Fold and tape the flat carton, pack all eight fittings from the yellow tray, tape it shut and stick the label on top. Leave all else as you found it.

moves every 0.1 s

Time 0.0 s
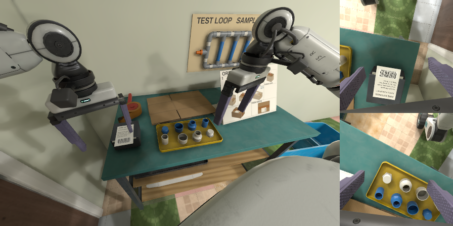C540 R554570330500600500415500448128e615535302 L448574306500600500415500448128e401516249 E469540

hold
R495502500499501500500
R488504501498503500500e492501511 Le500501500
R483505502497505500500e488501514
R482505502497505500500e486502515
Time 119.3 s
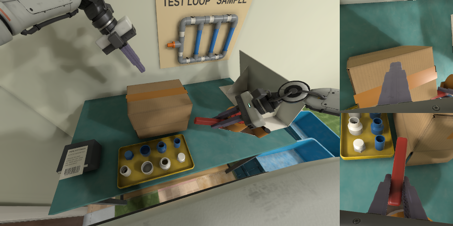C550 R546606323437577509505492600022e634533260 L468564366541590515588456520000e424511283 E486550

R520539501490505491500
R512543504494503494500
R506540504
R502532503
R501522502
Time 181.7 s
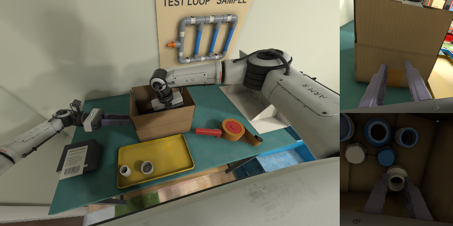C550 R503623338521598501594479526032e559537319 L449612334596524517524468408035e386568252 E486550

hold
R500498500
R500488500
R500476500
R500464500
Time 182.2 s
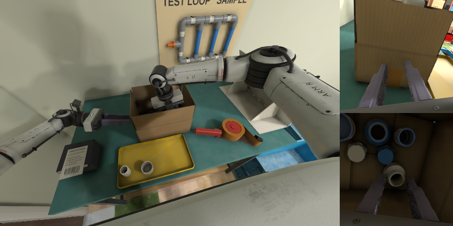C550 R503618338521598501594479526043e559535319 L449612334596524517524468408035e386568252 E486550

R500455500
R500451500e503471498
R500449500e502471497
R500449499
R499451496499500500523
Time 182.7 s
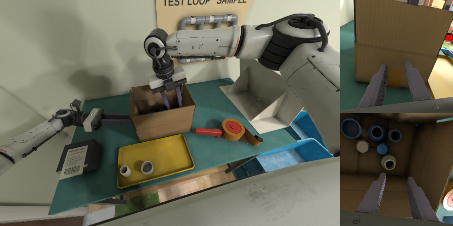C550 R503591338521598501594479526043e561521318 L449612334596524517524468408035e386568252 E486550

R496459484500496503500
R492469471502493506500
R489484461502490508500
R486499455501488509500
R483512455500488508500
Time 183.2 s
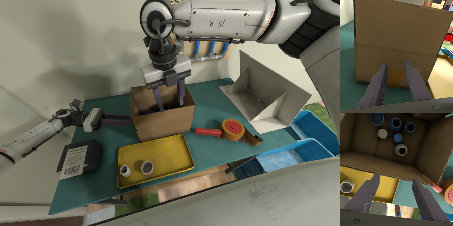C550 R498578322509599506591489539066e567514316 L449612334596524517524468408035e386568252 E486550

R481520457499489506500
R479526460498489503500
R478529463497490502500
R477532465496490501500
R478534468496490500500
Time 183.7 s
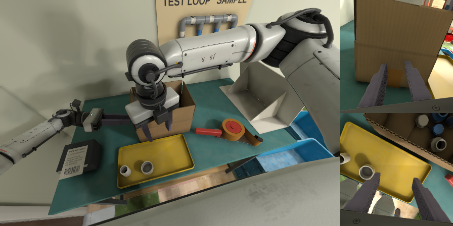C550 R487592300502600504582496557066e558521318 L449612334596524517524468408035e386568252 E486550

R478535469496491499500
R477534470496491499500
R477534470496491500500
R480532471496492500500
R488520483498495500500
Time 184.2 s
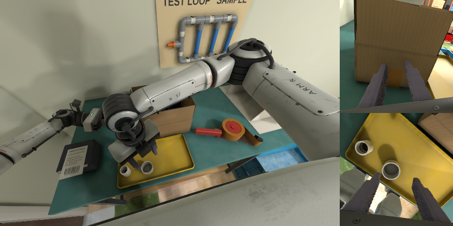C550 R476609285504600498572499569066e540533317 L449612334596524517524468408035e386568252 E486550

R495506494
hold
hold
R501513501
R502526500
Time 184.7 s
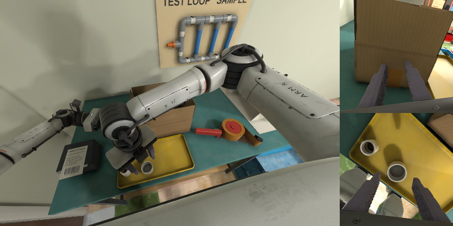C550 R474615282504600497570500572066e538535316 L449612334596524517524468408035e386568252 E486550

R502530499
R501526499
R500520500
R500514501e498504499
R500508500
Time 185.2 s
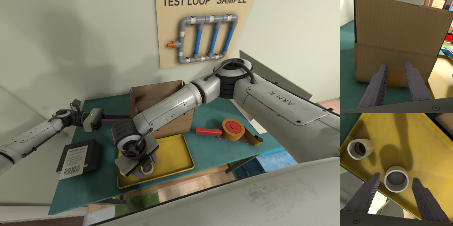C550 R475627282504600496570500571066e538541316 L449612334596524517524468408035e386568252 E486550

hold
hold
R500499500500500500460
R500499500500500500460
R500500500500500500460
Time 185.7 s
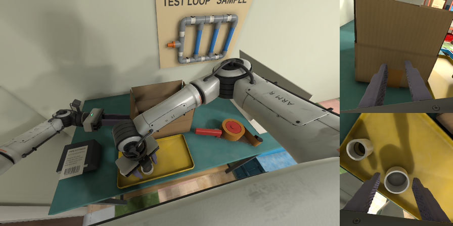C550 R475628281504600497570500572066e537541316 L449612334596524517524468408035e386568252 E486550

hold
R500500501500500500460
R500500500500500500490
R500497500500500500490
R500483500500500500490
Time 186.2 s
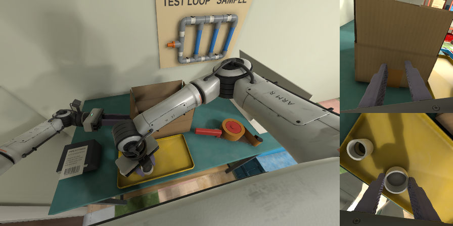C550 R475627281504600497570500572047e538541316 L449612334596524517524468408035e386568252 E486550

R501467501
R502459505499501500500
R504457510499502500500
R507456516498504501500
R508455522498505502500
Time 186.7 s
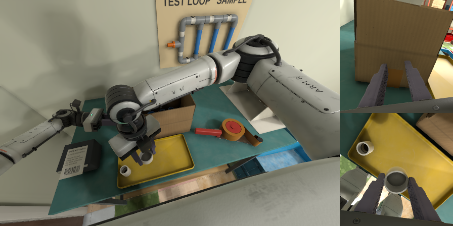C550 R477604287502600495573503568047e544530318 L449612334596524517524468408035e386568252 E486550

R510455526498506503500
R511456527498506502500
R511457530498507502500
R510460533499508501500
R511465537500510500500
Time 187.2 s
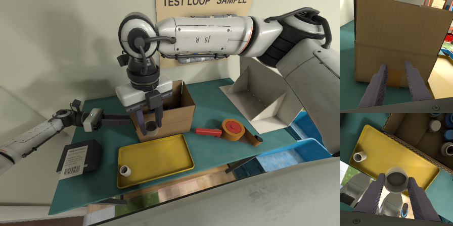C550 R483580304496600492581508557047e559520318 L449612334596524517524468408035e386568252 E486550

R512470542500512499500
R513480547500515498500
R513491550502516496500
R513507549502516495500
R510521543502515495500
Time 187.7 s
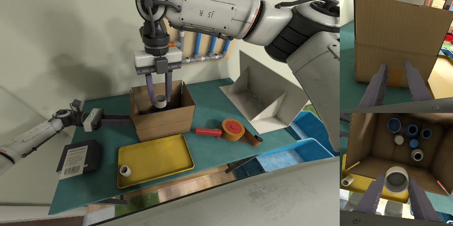C550 R489575330500600493595502532047e562517317 L449612334596524517524468408035e386568252 E486550

R507537527502509497500
R503549512502504499500
R500555503
R499555501
R500555500e501522501
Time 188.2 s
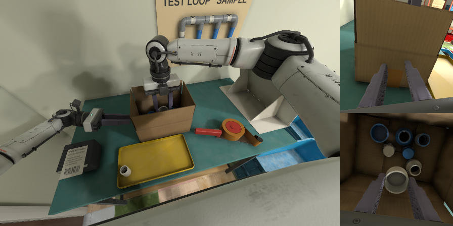C550 R490602335502600494597500526047e562529319 L449612334596524517524468408035e386568252 E486550

R500553499 Le500498501
R500547499
R500541500
R500533500
R499522500
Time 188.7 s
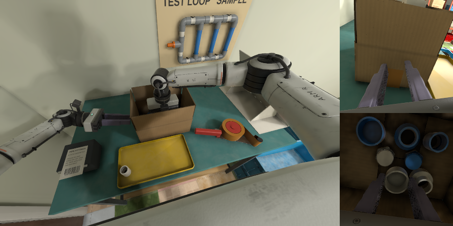C550 R490625335501600494596500526047e560540319 L449612334596524517524468408035e386568252 E486550

R500511500
hold
hold
hold
R500501501500500500500
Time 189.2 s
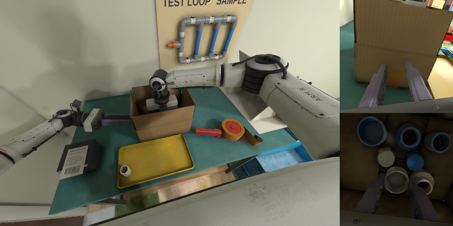C549 R490625335502600495597499526047e559540319 L449612334596524517524468408035e386568253 E486550

hold
hold
hold
R500500500500500500500
hold
hold
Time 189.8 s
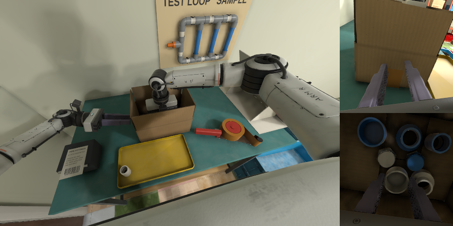C550 R490625335503600496597499526047e558540319 L449612334596524517524468408035e386568252 E486550

hold
R500500500500500500511
hold
hold
hold
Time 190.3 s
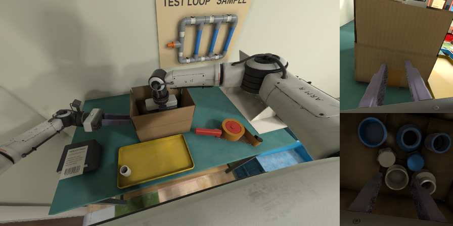C550 R490625335503600496597498526058e558540319 L449612334596524517524468408035e386568252 E486550

hold
R501496500499500501500
R503488500
R503473500
R501458500
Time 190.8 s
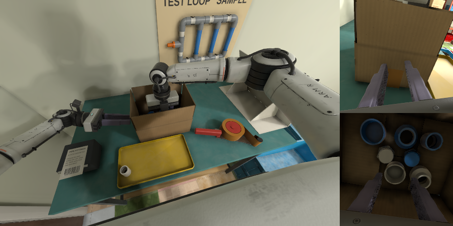C550 R490616335502600495597500526058e560537319 L449612334596524517524468408035e386568252 E486550

R500449500
R500447500
R500446500
R499447499500500500493
R494453491500501501500
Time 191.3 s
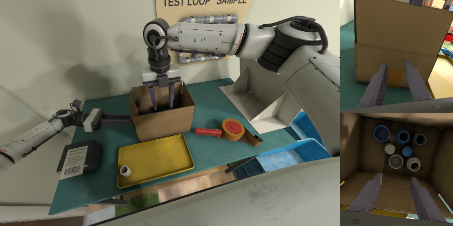C550 R490590335501600495597500526058e562523318 L449612334596524517524468408035e386568252 E486550

R487461480501502502500
R479476468503503502500
R473492460503503503500
R471504457503503503500
R471510457502504503500
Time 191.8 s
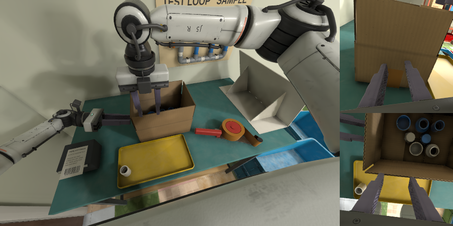C550 R477580315496600501598504520051e556517317 L449612334596524517524468408035e386568252 E486550

R472515458501503502500e475498498
R472520459
R473525462
R475530464498499499500
R476533466497498498500
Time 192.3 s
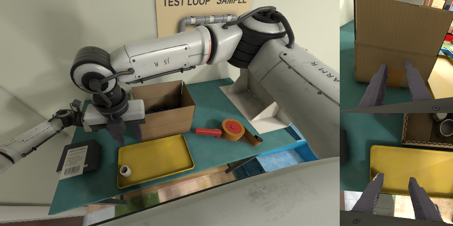C550 R463593293497600500598503519051e539519315 L449612334596524517524468408035e386568252 E486550

R477535467497498498500
R478536468497498498500
R478536469496497497500
R483527477497498498500
R492512490
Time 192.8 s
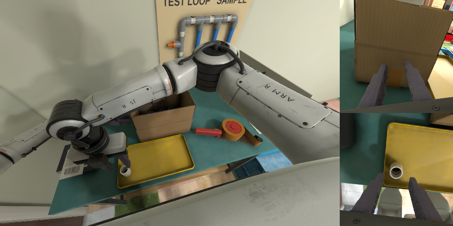C550 R453610278502600495597499523051e521530309 L449612334596524517524468408035e386568252 E486550

hold
hold
hold
hold
R501513500
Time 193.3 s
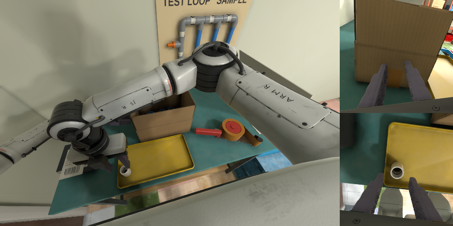C550 R452611278501600495597500523051e520530309 L449612334596524517524468408035e386568252 E486550

R501526500
R501530500
R501526500500499500500
R501520500
R500514500
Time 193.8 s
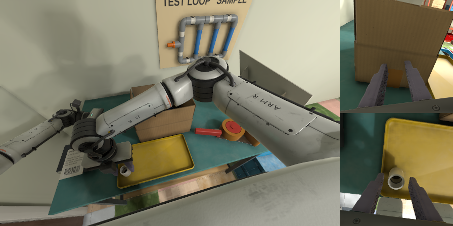C550 R453624278501600495597500524051e519537308 L449612334596524517524468408035e386568252 E486550

R500508500
hold
R500500500
R500500500500500500460
R500500500500500500460
R500500500500500500460
hold
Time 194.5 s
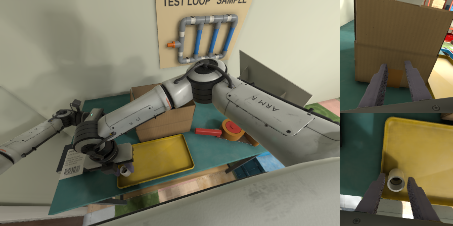C550 R453626278501600495597500524034e519538308 L449612334596524517524468408035e386568252 E486550

R500500500500500500466
hold
R500497500
R500483500
R501468501
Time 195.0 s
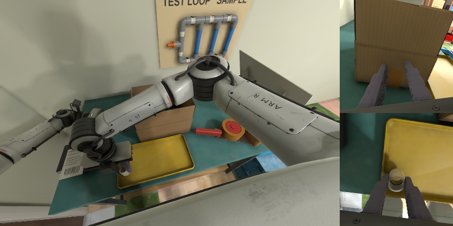C550 R453621278501600495597500524032e520537308 L449612334596524517524468408035e386568252 E486550

R503462504
R506461508499500501500
R511460514498500502500
R515459519498500503500
R517459522498500504500
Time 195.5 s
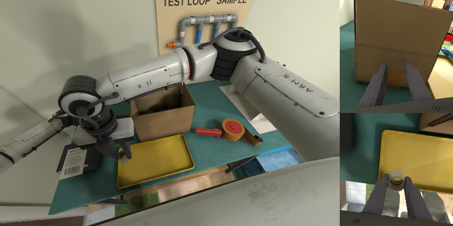C550 R458598285496600493597505524032e530526313 L449612334596524517524468408035e386568252 E486550

R518460523498499504500
R518461525498499503500
R518462527499500503500
R518465531499500504500
R518469534499499504500
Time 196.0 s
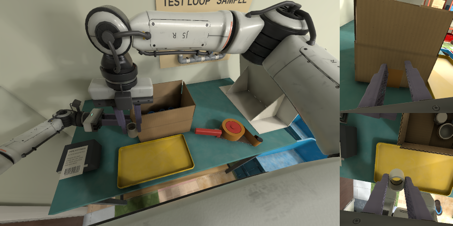C550 R467579299489599491596513524032e548518317 L449612334596524517524468408035e386568252 E486550

R517475539499499503500
R516481543499499503500
R515489546500499503500
R513497546501500503500
R511513541501500502500
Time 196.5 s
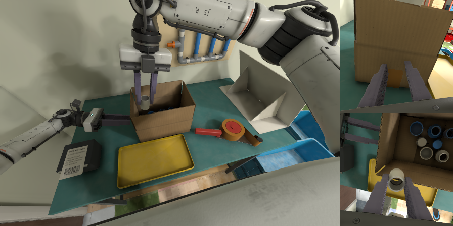C550 R476571325483598489595520526032e559519317 L449612334596524517524468408035e386568252 E486550

R509529532501500502500
R505541519
R502548507
R500551501
R499551499
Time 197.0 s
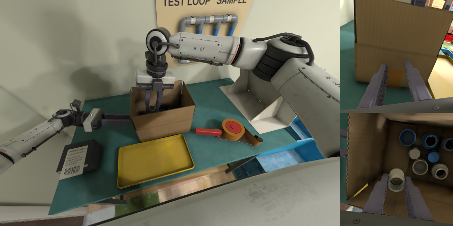C550 R478596332482598489594521526032e563530319 L449612334596524517524468408035e386568252 E486550

R499551499
R500550500
R500544500
R500536500
R500528500
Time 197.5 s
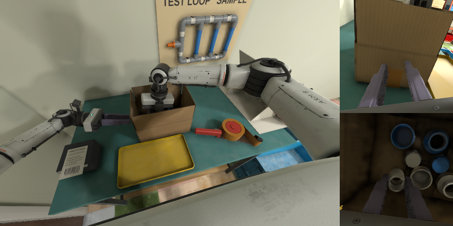C550 R478620331482598489594521526032e562543318 L449612334596524517524468408035e386568252 E486550

R500521500
R500511500
R500503500
hold
hold
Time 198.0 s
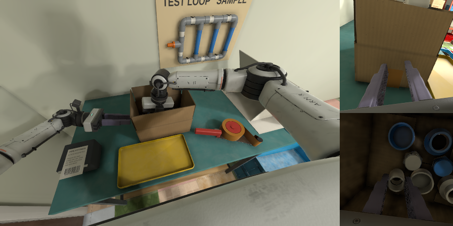C550 R478623331481598490594521526032e561546318 L449612334596524517524468408035e386568252 E486550

R500500500
hold
hold
hold
R500500500
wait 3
R500500500500500500511
hold
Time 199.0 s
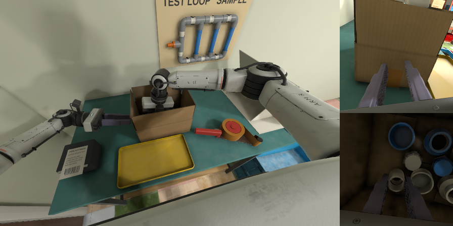C550 R478623331482598490594521526032e561545318 L449612334596524517524468408035e386568252 E486550

hold
hold
hold
hold
R500499500
